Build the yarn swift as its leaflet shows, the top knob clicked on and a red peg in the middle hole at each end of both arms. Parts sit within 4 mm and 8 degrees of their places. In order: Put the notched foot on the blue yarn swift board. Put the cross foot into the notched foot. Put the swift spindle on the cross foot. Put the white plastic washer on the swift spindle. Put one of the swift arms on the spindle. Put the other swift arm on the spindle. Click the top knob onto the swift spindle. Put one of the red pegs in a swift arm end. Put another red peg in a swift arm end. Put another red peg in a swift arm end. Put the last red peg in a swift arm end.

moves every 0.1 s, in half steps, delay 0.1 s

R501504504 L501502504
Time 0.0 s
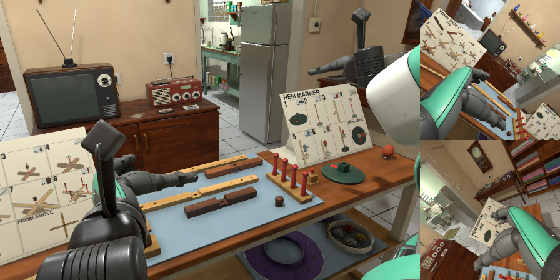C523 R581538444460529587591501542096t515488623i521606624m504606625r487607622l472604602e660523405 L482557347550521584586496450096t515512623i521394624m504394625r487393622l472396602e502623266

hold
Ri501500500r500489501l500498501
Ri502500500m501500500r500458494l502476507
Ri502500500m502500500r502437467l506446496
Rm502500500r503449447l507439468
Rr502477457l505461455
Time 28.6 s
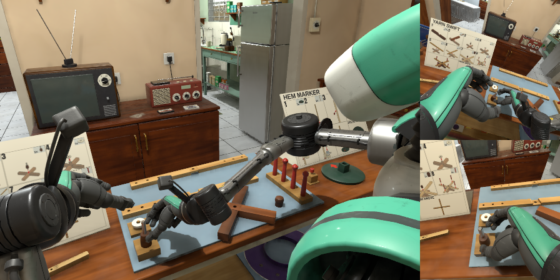C523 R463624390433573490488502599042t515518624i524575625m506576625r490540566l479539559e560577427 L462571350548561563580500440048t515485624i521422625m504422625r488421622l473419609e488613271

R484528499t500502500i500498500e497528490
Rt500504500i500498500m500499500e499514496
R496508501t500499500i500499500
Rt500499500
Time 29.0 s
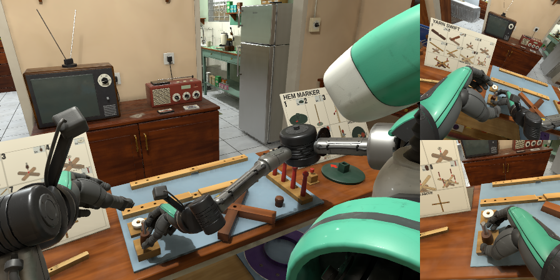C523 R461629390433573491488502599036t515522624i524572625m506573625r490540566l479539559e559584424 L462571350548561563580500440048t515485624i521422625m504422625r488421622l473419609e488613271

R498504501t500502500i500497500m500498500
Rt500509500i500491500m500492500
Rt500512500i500488500m500488500
Rt500506500i500497500m500494500
Rt500503498i500501499m500501499r500500499
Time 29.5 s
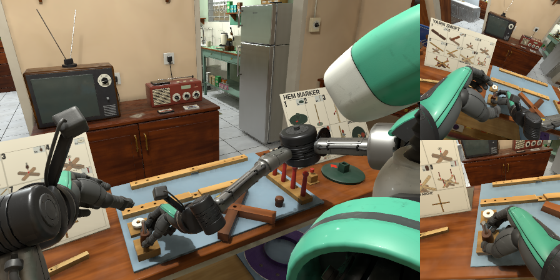C523 R461629389433573491488502599023t515527625i524565626m506566625r490540566l479539559e559584424 L462571350548561563580500440048t515485624i521422625m504422625r488421622l473419609e488613271

Rt501507497i499500499m500500498r500500497l500500498
Rt501509497i499497499m500498498
Rr500500497l501500497
Rt500508498i500494498m500495498r500500497
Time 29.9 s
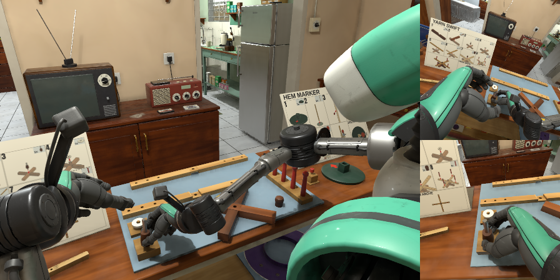C523 R461629389433573491488502599022t516529624i523565625m506567625r490540563l479539558e559584424 L462571350548561563580500440048t515485624i521422625m504422625r488421622l473419609e488613271

Rl501501498
Ri500495499r500500497l500500498
R498502501m499496499l500500498
R498492501r500501497l500500498
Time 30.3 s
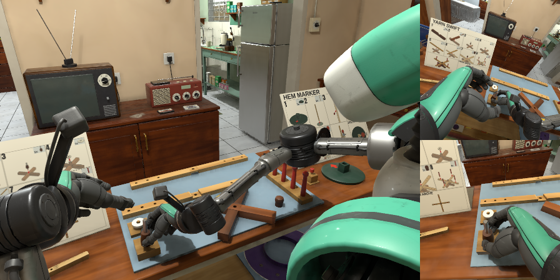C523 R461629390433573491488502599021t515529624i524564625m507566624r490540560l479540555e559584424 L462571350548561563580500440048t515485624i521422625m504422625r488421622l473419609e488613271

R498478501
R498464501t501509498m500495499r500501498l500501498
R502458503500498500500
R518464514500494500500e521474529
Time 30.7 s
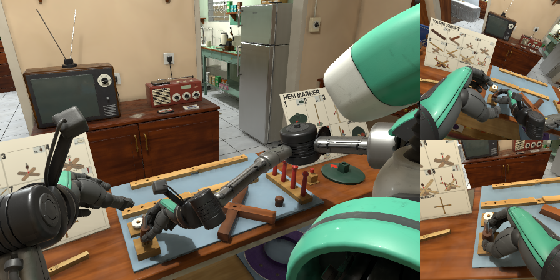C523 R461624390432573491488502599021t515529624i524564625m506566624r490541558l479540553e559583425 L462571351548561563580500440048t515485624i521422625m504422625r488421622l473419609e488613271

R537474528500488500500i499495499r500501499l500501499e542474549
R560488543500480500500e574480570
R577498553500474500500e603486579
R587502561499470498500t501510498r499501499e626484580
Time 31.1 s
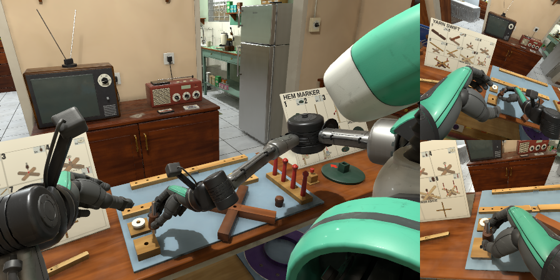C523 R468618394433573485480501598020t515529624i524564625m506566625r490542556l478541551e567578434 L462571350548561563580500440048t515485624i521422625m504422625r488421622l473419609e488613271

R593502562497470500500e640480570
R593502562497470500500e650478555
R590500561499468498500e655476539
R590500561499468498500e661476523
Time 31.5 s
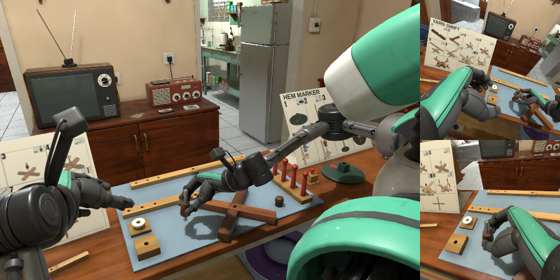C523 R487617406437573472460501592020t515530624i524564625m506566625r490543556l478542551e594575448 L462571351548561563580500440048t515485624i521422625m504422625r488421622l473419609e488613271

R590500561498468501500e660474504
R590500561498470501500e656472488
R585502557498470501500
R569504549498476501500
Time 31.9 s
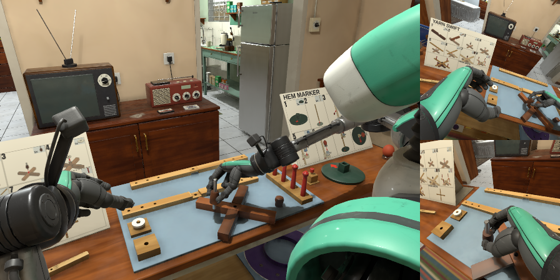C523 R506617418445573459441501581020t515530624i524564625m506566625r490543556l478542551e625570450 L462571351548561563580500440048t515485624i521422625m504422625r488421622l473419609e488613271

R551512540498482501500
R527522525499488498500
R511528512
R501520504
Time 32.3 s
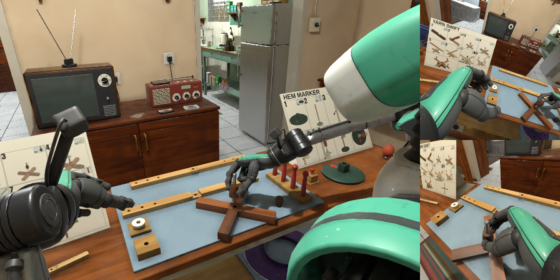C523 R518619425451572452430500572020t515530624i524564625m506566625r490543556l478542551e641569445 L462571350548561563580500440048t515485624i521422625m504422625r488421622l473419609e488613271

R500510503
hold
hold
R500504503506500498500
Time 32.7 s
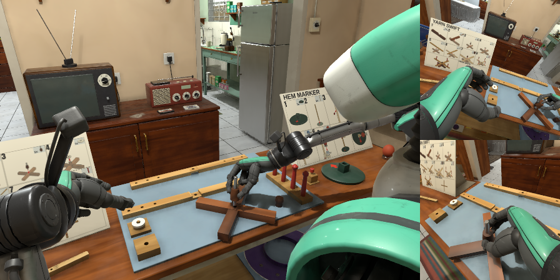C523 R519621426452573451430501571020t515530624i524564625m506566625r490543556l478542551e641569445 L462571351548561563580500440048t515485624i521422625m504422625r488421622l473419609e488613271

R498506504512500496500
R497506502517500496500
R497506502514500495500
R500510503508500497500
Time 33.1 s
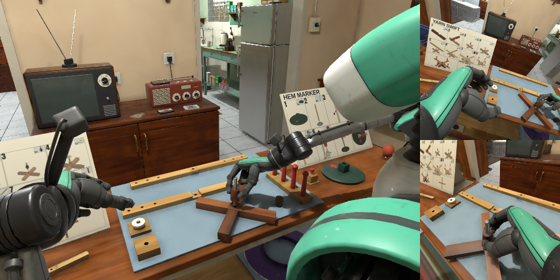C523 R519622426453578458430496571020t515530624i524564625m506566625r490543556l478542551e640569445 L462571351548561563580500440048t515485624i521422625m504422625r488421622l473419609e488613271

R500514503
R498518501
R498518501
R498522501
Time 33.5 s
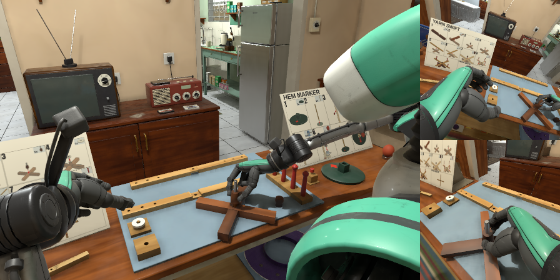C523 R519624426454579459430496571020t515530624i524564625m506566625r490543556l478542551e639570446 L462571351548561563580500440048t515485624i521422625m504422625r488421622l473419609e488613271

R500526503
R500522503t500509498i499494498r500501500
R498514504
R497508502
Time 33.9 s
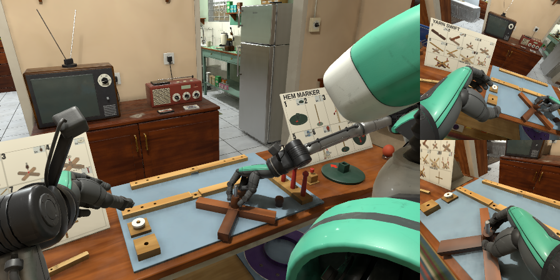C523 R519628426454579459430496571020t515529624i524563625m506565625r490543556l478542551e639571446 L462571351548561563580500440048t515485624i521422625m504422625r488421622l473419609e488613271

hold
hold
Rt501508498i499496499m500497499
Rt500503500i500499500m500499500
Rt500499500i500501500m500501500
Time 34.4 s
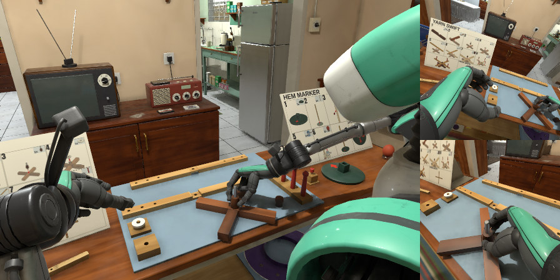C523 R519628426454579459430496571020t515529624i524563625m506565625r490543556l478542551e638571446 L462571350548561563580500440048t515485624i521422625m504422625r488421622l473419609e488613271

Rt500499500i500501500m500501500
Rt500498500i500502500m500502500
R498504501t500498500i500502500m500503500
Rt500494500i500506500m500506500r500499501l500499501
Rt500493500i500507500m500506500r500500503l500500503
Rt500495500m500503500r500499505l500499503
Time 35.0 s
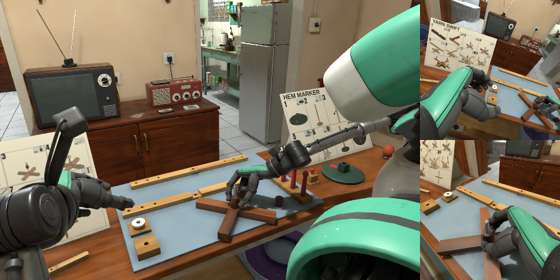C523 R519628426454579459430496571028t515525625i524567625m506570625r490543556l478541551e638571446 L462571351548561563580500440048t515485624i521422625m504422625r488421622l473419609e488613271

Rm500501500r500497505l501498506
Rr500498505
Rr500499504l500500503
Rr500501503l500500502
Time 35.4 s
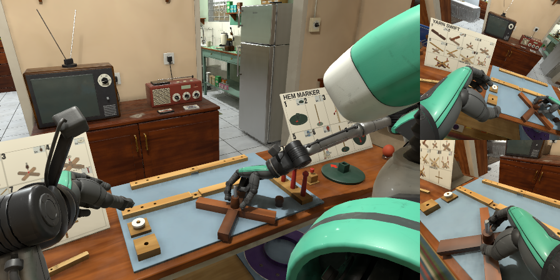C523 R519628426454579459430496571038t515520625i524573625m506573625r490540562l478539557e638571446 L462571351548561563580500440048t515485624i521422625m504422625r488421622l473419609e488613271

Rr500500502
Rr500500502
R500500503t500498500i500503500m500503500l501500501
R502492506t500495500i500506500m500505500
R506478508i500505500
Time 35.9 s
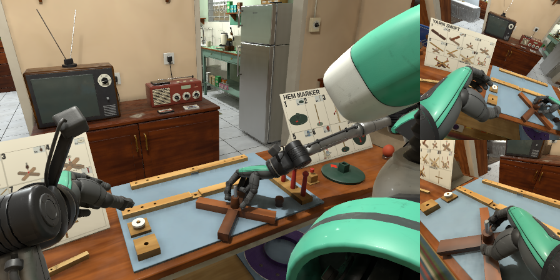C523 R519628426454579459430496571039t515520625i524573625m506574625r490540566l478539559e638571446 L462571351548561563580500440048t515485624i521422625m504422625r488421622l473419609e488613271

R509460513
R508444514502498499500
R485438506507496495500e504476499
R457436494511492492500e463470514
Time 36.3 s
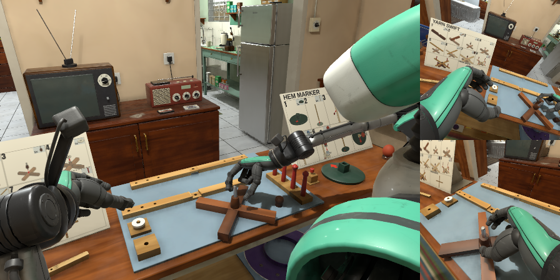C523 R521620429454579459430495571048t515516625i524578625m506578625r490541566l479539560e642569444 L462571351548561563580500440048t515485624i521422625m504422625r488421622l473419609e488613271

R429434487515490490500e429464524
R417436483517488486500
R406440478520486483500
R401450477523486484500
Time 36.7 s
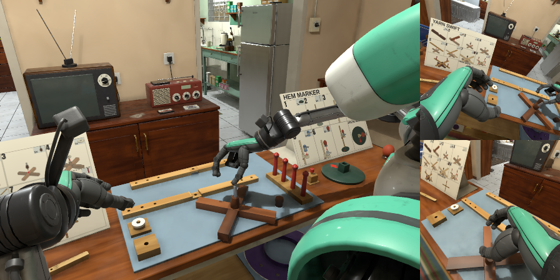C523 R509606426462586464425494565048t515516625i524578625m506578625r490541566l479539560e628562449 L462571351548561563580500440048t515485624i521422625m504422625r488421622l473419609e488613271

R394466475523484484500e374454496
R388480474523484484500e372456483
R385498474526484484500e370466470
R385512474526484484500e374474457
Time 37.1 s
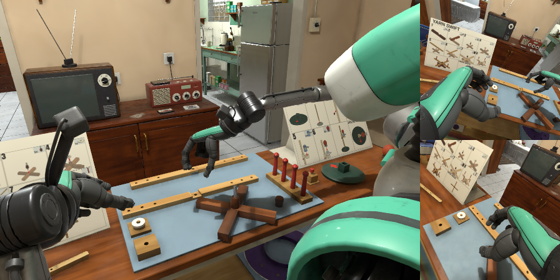C523 R489598421477594475417495555048t515516625i524578625m506578625r490541566l479539560e600554449 L462571351548561563580500440048t515485624i521422625m504422625r488421622l473419609e488613271

R391530474524486485500e382484449
R395546477522486487500
R402562479521486488500
R410572481519488489500
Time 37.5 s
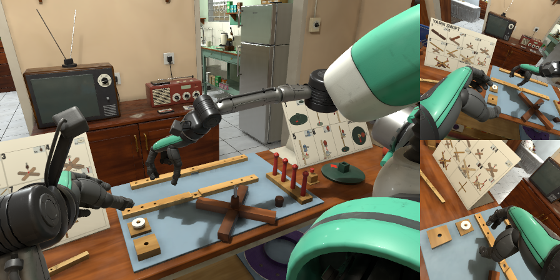C523 R467603415491599488411497545048t515515625i524578625m506578625r490541566l479539560e573552438 L462571350548561563580500440048t515485624i521422625m504422625r488421622l473419609e488613271

R424574486516490491500
R439572490514492492500
R460560496e468518466
R481544501e489504488
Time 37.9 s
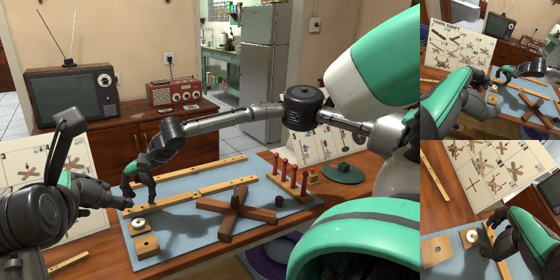C523 R452617411500600499407501537048t515515625i524578625m506578625r490541566l479539560e556560424 L462571350548561563580500440048t515485624i521422625m504422625r488421622l473419609e488613271

R495524506502500503500e505496507
R496512505501500502500
hold
hold
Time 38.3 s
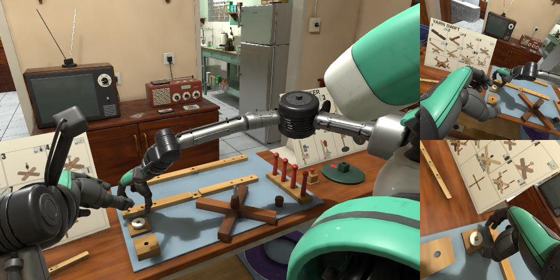C523 R450623411500600501407500537048t515515625i524578625m506578625r490541566l479539560e554562422 L462571351548561563580500440048t515485624i521422625m504422625r488421622l473419609e488613271

hold
hold
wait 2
R495504503
hold
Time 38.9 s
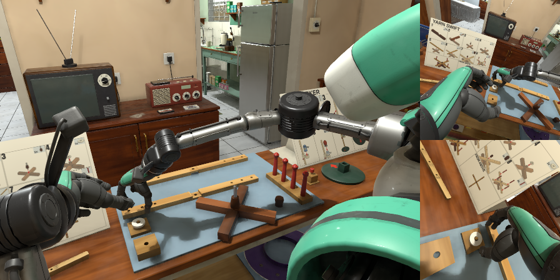C523 R450623411500600501407499537048t515515625i524578625m506578625r490541566l479539560e554562422 L462571350548561563580500440048t515485624i521422625m504422625r488421622l473419609e488613271

hold
hold
R496512498
R497524492
R496540491497498500500
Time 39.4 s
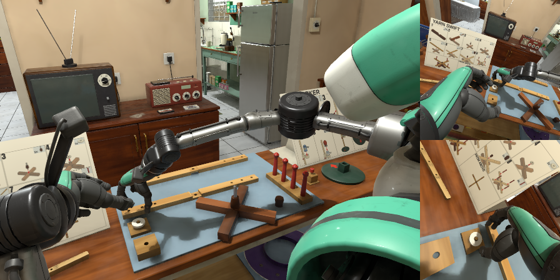C523 R450623411500600501407499537048t515515625i524578625m506578625r490541566l479539560e554562422 L462571350548561563580500440048t515485624i521422625m504422625r488421622l473419609e488613271

R495548493t500502500i500497500m500498500
R496546498t500506499i500498500r500500499
R496534501t500502500i500498500r500499500
R497520502
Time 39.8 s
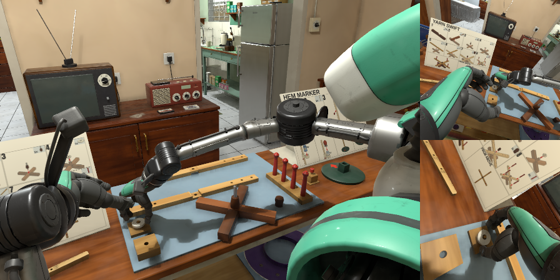C523 R450632409500600500407500536044t515518624i524576625m506577625r490541566l479539560e553567421 L462571351548561563580500440048t515485624i521422625m504422625r488421622l473419609e488613271

hold
hold
Rt500503500i500497500m500498500r500501500
Rt500508500i500492500m500492500
Rt500512500i500488500m500489500
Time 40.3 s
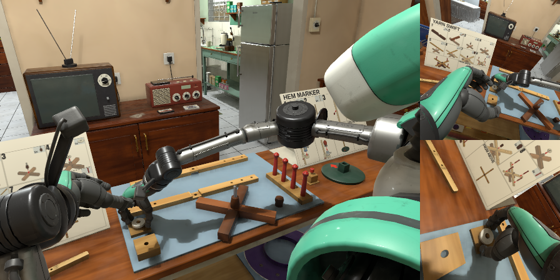C523 R450634409500600500407500536043t515518625i524575625m506576625r490540566l479539560e553568421 L462571350548561563580500440048t515485624i521422625m504422625r488421622l473419609e488613271

Rt500507500i500493500m500492500
Rt501504499i499499500m500500499r500500499l500500499
Rt502510497i499497498m500500498r500500497l500500497
Rt502514496i499494498m500497498
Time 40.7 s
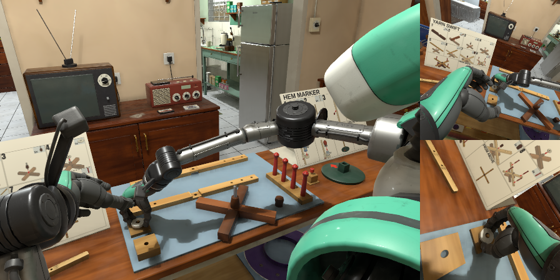C523 R450634409500600500407500536030t514524625i524569626m506568625r490540566l479539560e553568421 L462571350548561563580500440048t515485624i521422625m504422625r488421622l473419609e488613271

Rr500500497l501500497
Rt501512497i499490498m500494499r500500497l501501498
Rt500507499i499492499m500496500l501501498
Rr500500497l500500498
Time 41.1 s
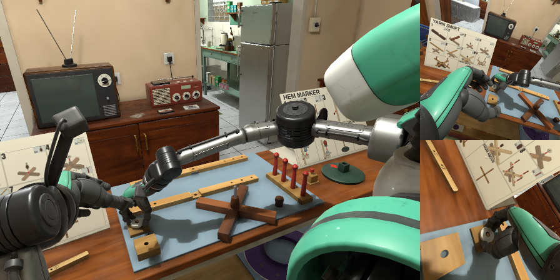C523 R450634409500600500407500536028t515527624i524570625m506569624r490540562l479540556e553568421 L462571350548561563580500440048t515485624i521422625m504422625r488421622l473419609e488613271

Rt500508498m500497499l500500498
Rt501510498i499494498m500498499r500501497l500500498
R496504501
Rr500501498l500501498
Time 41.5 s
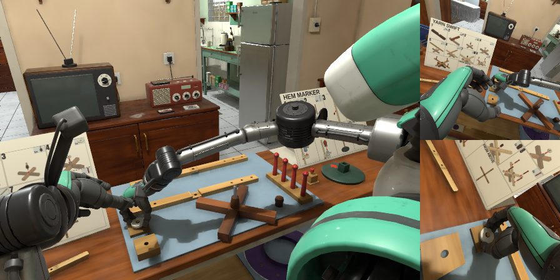C523 R450634409500600500407500536028t515525624i524569626m506568625r490540559l479540553e553568421 L462571350548561563580500440048t515485624i521422625m504422625r488421622l473419609e488613271

R496504501
Rr500501498
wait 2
R496492501
R497480502
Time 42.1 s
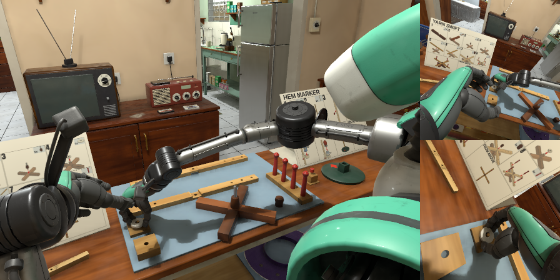C523 R450634409500600500407500536028t515525624i524569625m506568625r490542556l478541551e553568421 L462571350548561563580500440048t515485624i521422625m504422625r488421622l473419609e488613271

R505464504500502500500e513462518
R517458507e523454528
R544464513499506498500
R569474517499508498500
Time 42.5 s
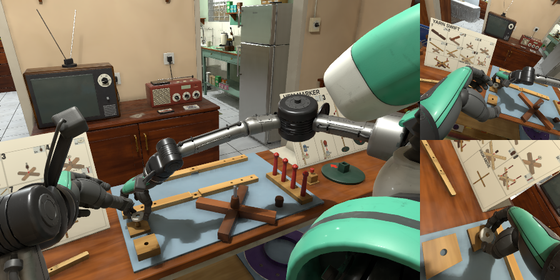C523 R452627409500600500407500537028t515525624i524569625m506568625r490542556l478541551e555563423 L462571350548561563580500440048t515485624i521422625m504422625r488421622l473419609e488613271

R588478523499510498500
R597476526497512500500t501511497i499493499m500496499r499501499l500501499
R602476526496512498500t501513497e588458558
R602476523498512497500i499492498e589462549
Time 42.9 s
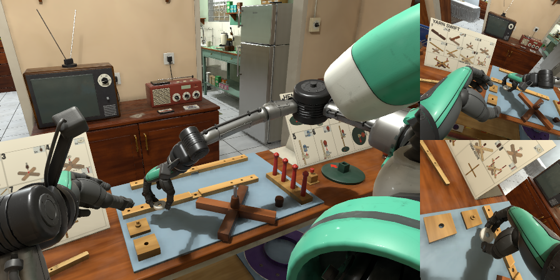C523 R468621413499600500410499543028t515526624i524569625m506568625r490542556l478541551e568557435 L462571351548561563580500440048t515485624i521422625m504422625r488421622l473419609e488613271

R602478523498512497500i499491498m500495499e591464541
R601478524499512498500
R601478524499512498500m500495498
R601478524498512497500
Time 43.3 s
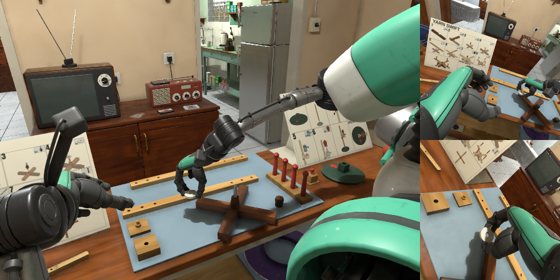C523 R490615418499600499414500551028t515526624i524569626m506568625r490543556l478542551e586551444 L462571350548561563580500440048t515485624i521422625m504422625r488421622l473419609e488613271

R598478524498512497500
R591480521498510497500
R574488518499508498500e581496506
R555500515499506498500e563496499
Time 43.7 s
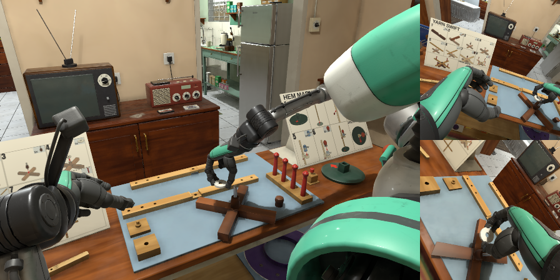C523 R510610422499600498418500558028t515526624i524569626m506567625r490543556l478542551e606550449 L462571351548561563580500440048t515485624i521422625m504422625r488421622l473419609e488613271

R530514508
R512524504t501509498i499494499m500498500
R501520502
hold
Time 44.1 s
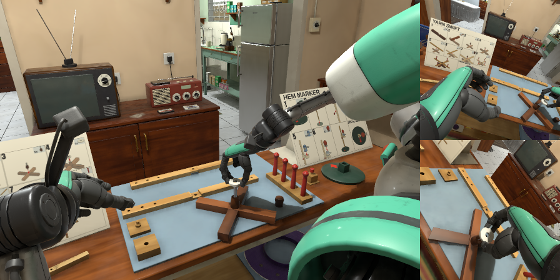C523 R518611424499600498420500560028t515526624i524569626m506568625r490543556l478542551e614551449 L462571350548561563580500440048t515485624i521422625m504422625r488421622l473419609e488613271

Rm500497499
hold
hold
hold
R499504506503502500500
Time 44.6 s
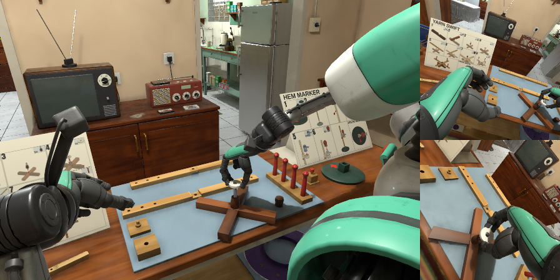C523 R518612424500600498420501560028t515526624i524569626m506568625r490543556l478542551e614551449 L462571350548561563580500440048t515485624i521422625m504422625r488421622l473419609e488613271

R499506508504502502500
R500506510502500503500
R500506507502500503500
R501510504
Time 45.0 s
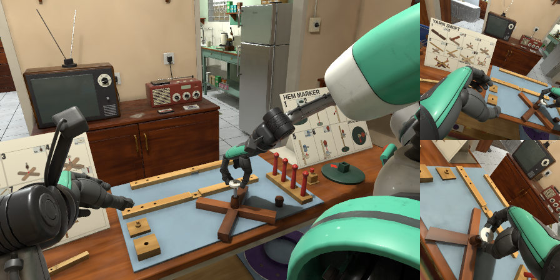C523 R518612426498600500420498560028t515526624i524569626m506568625r490543556l478542551e614551449 L462571350548561563580500440048t515485624i521422625m504422625r488421622l473419609e488613271

R500516503
R497518502
R497518502
R498524501
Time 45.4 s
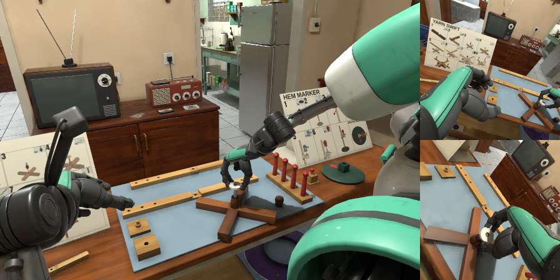C523 R519615426497600501420497560028t515526624i524569626m506568625r490543556l478542551e615552449 L462571350548561563580500440048t515485624i521422625m504422625r488421622l473419609e488613271

R498532501
R498536501
R497534502
R498526501
